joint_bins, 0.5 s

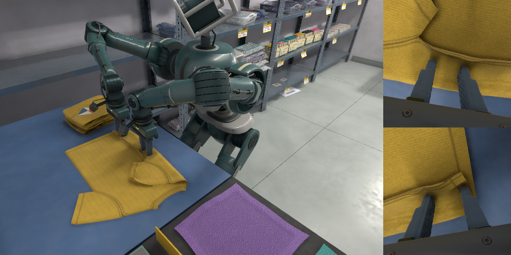R joints 119 36 -122 121 104 -67 79, 372 -133 818, 1 0 -100, -6 -100 0, 36. L joints 116 18 -117 113 -72 65 81, 365 39 818, 0 0 -100, -7 -100 0, 30. Torso joints 247. Base. Camera 744 698 1416, -56 -61 -56, -74 68 0

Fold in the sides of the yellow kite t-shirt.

134 129 139 117 145 111 98 84 131 136 140 114 141 148 79 71 128 128 128 128
